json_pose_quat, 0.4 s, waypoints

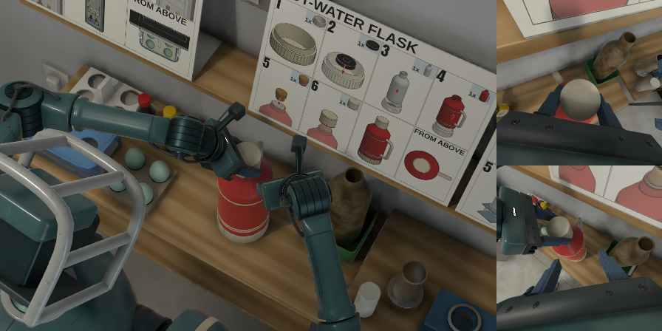R 503 -134 314, 43 43 -80, 72 -70 1, 70. L 547 -37 259, 50 -36 -79, -58 -81 0, 58. Base. Camera -223 -440 1665, 46 24 -85, 50 -87 3
{"right": {"position": [0.503, -0.134, 0.314], "rotation": [0.120, -0.872, -0.371, -0.296], "gripper": 0.070}, "left": {"position": [0.547, -0.037, 0.259], "rotation": [0.100, 0.899, -0.290, 0.312], "gripper": 0.058}, "base": [0.000, 0.000, 0.000]}

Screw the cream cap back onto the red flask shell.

{"left": {"position": [0.547, -0.037, 0.258], "gripper": 0.090}}
